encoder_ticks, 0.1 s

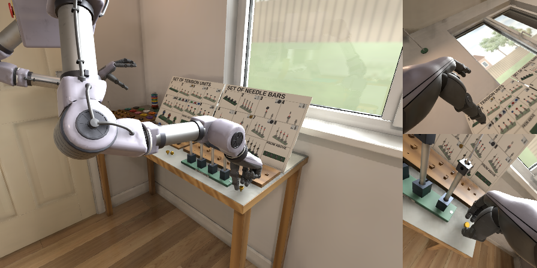R joints -17 32 103 33 -47 -4, 392 -411 29, 0 0 -100, 98 18 0, 22, tips 15 28 125, 22 66 125, 5 65 125, -11 40 66, -27 38 59. L joints -58 15 135 1 29 -1, 289 257 299, 92 -15 -37, -34 20 -92, 96, tips 15 12 123, 26 -105 124, 5 -106 125, -16 -106 122, -40 -102 103. Torso joints 622. Base. Camera -75 -851 434, 54 76 -35, 82 -57 1
1850,2409,3223,2422,1511,2000,22,15,28,125,22,66,125,5,65,125,-11,40,66,-27,38,59,1393,2215,3583,2055,2372,2041,96,15,12,123,26,-105,124,5,-106,125,-16,-106,122,-40,-102,103,622,0,0,2048

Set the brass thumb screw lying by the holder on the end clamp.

1855,2400,3208,2421,1518,1987,22,15,28,125,22,65,125,5,65,125,-11,40,66,-27,38,59,1393,2214,3583,2054,2372,2041,96,15,12,123,26,-105,124,5,-106,125,-16,-106,122,-40,-102,103,622,0,0,2048
